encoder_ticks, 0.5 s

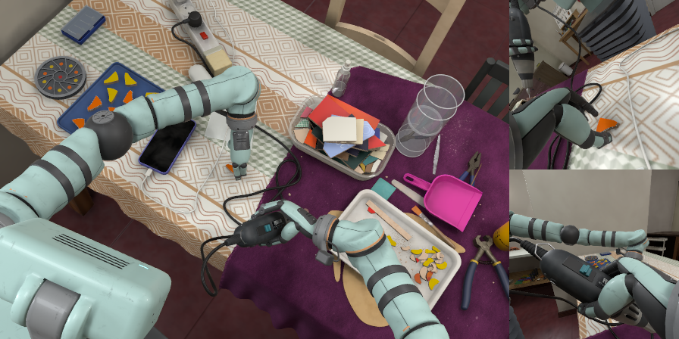R joints 95 60 -95 97 -17 53 121, 450 -32 160, -66 48 -58, 47 86 18, 25, tips 11 16 104, 17 57 107, 2 50 105. L joints 80 29 -55 42 143 -118 -67, 580 122 19, -1 0 -100, 68 73 0, 21, tips 13 -16 105, 13 -62 106, 5 -37 62. Torso joints 170. Base. Camera 126 -202 1155, 38 23 -90, 63 -77 7
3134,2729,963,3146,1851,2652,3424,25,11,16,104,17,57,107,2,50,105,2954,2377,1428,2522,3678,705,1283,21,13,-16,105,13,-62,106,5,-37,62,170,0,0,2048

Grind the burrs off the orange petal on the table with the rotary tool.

3136,2730,963,3147,1851,2651,3426,10,14,29,103,17,46,104,3,48,104,2959,2391,1429,2551,3690,694,1307,19,13,-17,105,13,-62,106,5,-37,62,170,0,0,2048
